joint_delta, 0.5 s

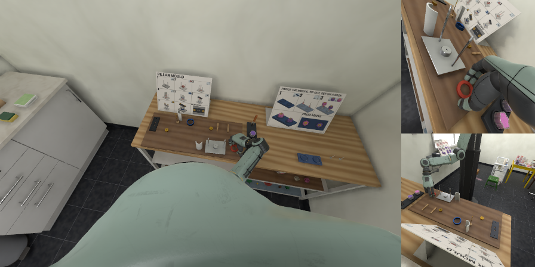R joints 53 15 73 36 -76 -75, 485 -328 31, 1 0 -100, 96 29 1, 56, tips 19 16 149, 31 91 150, 8 91 150, -13 48 80. Torso joints 799. Camera 96 -12 943, 51 -10 -86, -19 -98 0

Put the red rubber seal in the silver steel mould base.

R500500496504504497478t501510499i500491499m500493499r500500497
